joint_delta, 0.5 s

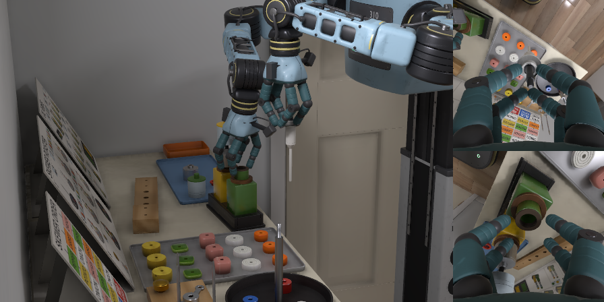R joints 84 7 -99 82 78 -87 47, 465 8 966, 10 -16 -98, 86 51 0, 44, tips 19 -30 131, 19 30 131, -19 30 131, -19 -30 131. L joints 89 57 -76 112 94 -102 -9, 439 223 1122, 0 0 -100, -43 90 0, 16, tips 18 17 130, 19 -15 130, -19 -8 128, -19 7 128. Torso joints 785. Base. Camera 1055 1568 1521, -33 -90 -30, -94 35 -2

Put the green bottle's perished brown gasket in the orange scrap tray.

R501500501499500500499485t500509500i500492500m500492500r500509500 L500500500500500500500485t500496499i500506498m500501500r500500500
